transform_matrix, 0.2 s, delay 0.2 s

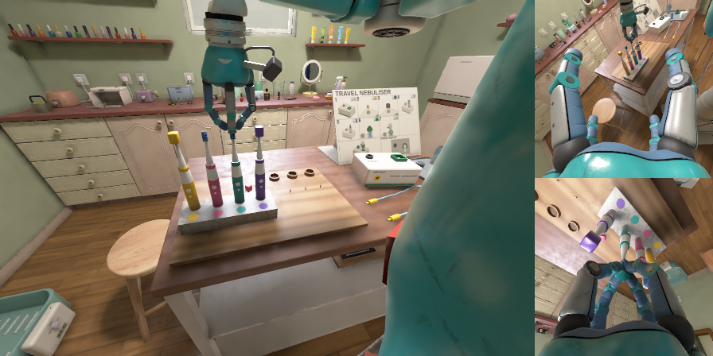R 422 -288 246, 12 -4 -99, 60 80 5, 11, tips 0 -13 122, 12 0 123, 0 11 123, -13 0 123. L 398 173 420, 14 -91 -40, -86 -31 40, 126, tips 0 73 123, 73 0 123, 0 -73 123, -73 0 123. Base. Head -49 33. Camera 135 -67 349, 55 -63 -55, -75 -66 0
right matrix: -0.790 0.600 0.125 0.422 0.600 0.799 -0.038 -0.288 -0.122 0.045 -0.991 0.246; gripper: 0.011; thumb: 0.000 -0.013 0.122; index: 0.012 0.000 0.123; middle: 0.000 0.011 0.123; ring: -0.013 0.000 0.123
left matrix: 0.482 -0.864 0.143 0.398 -0.288 -0.310 -0.906 0.173 0.828 0.396 -0.398 0.420; gripper: 0.126; thumb: 0.000 0.073 0.123; index: 0.073 0.000 0.123; middle: 0.000 -0.073 0.123; ring: -0.073 0.000 0.123
base: 0.000 0.000 0.000
head: -0.854 0.577

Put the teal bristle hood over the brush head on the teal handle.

right matrix: -0.791 0.599 0.124 0.422 0.600 0.799 -0.037 -0.288 -0.121 0.045 -0.992 0.235; gripper: 0.000; thumb: 0.000 0.006 0.111; index: -0.016 -0.002 0.103; middle: 0.000 -0.015 0.103; ring: 0.013 -0.002 0.105
left matrix: 0.481 -0.865 0.143 0.398 -0.288 -0.310 -0.906 0.173 0.828 0.395 -0.398 0.420
head: -0.851 0.576
